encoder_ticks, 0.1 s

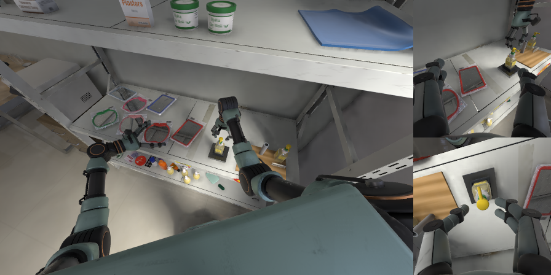R joints 27 -2 82 -1 -107 -47, 558 -219 193, 2 2 -100, 68 73 3, 46, tips 0 -32 146, 12 31 147, -12 31 147. L joints 15 13 81 84 -69 4, 599 122 281, 42 -87 -25, -91 -40 -14, 126, tips 0 75 145, 12 -74 147, -12 -74 147. Torso joints 861. Base. Camera 126 -18 833, 57 -15 -81, -25 -97 0
2351,2025,2977,2038,832,1517,46,0,-32,146,12,31,147,-12,31,147,2223,2192,2964,3008,1263,2096,126,0,75,145,12,-74,147,-12,-74,147,861,0,0,2048

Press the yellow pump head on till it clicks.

2290,2022,3118,2036,811,1513,60,0,-39,146,12,38,147,-12,38,147,2221,2193,2967,3008,1263,2097,126,0,75,145,12,-74,147,-12,-74,147,861,0,0,2048
